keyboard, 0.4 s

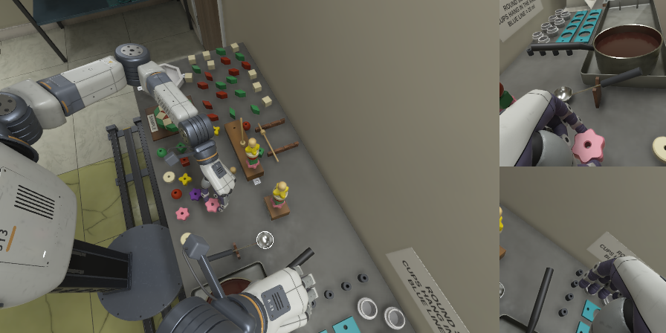R 39 495 3, 0 100 0, 93 0 37, 70, tips 15 5 124, 21 89 126, 4 90 126, -12 90 121, -28 92 108. L -112 681 223, -24 91 -34, -81 0 59, 20, tips 15 -22 124, 15 -70 125, 6 -44 68, -10 -40 61, -21 -40 55. Camera 773, -1 89 45, 100 1 0

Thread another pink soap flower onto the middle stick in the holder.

L> d9 r54 w70 x15 middle 0 0 -1 ring 0 -1 -1 little 0 -1 -1
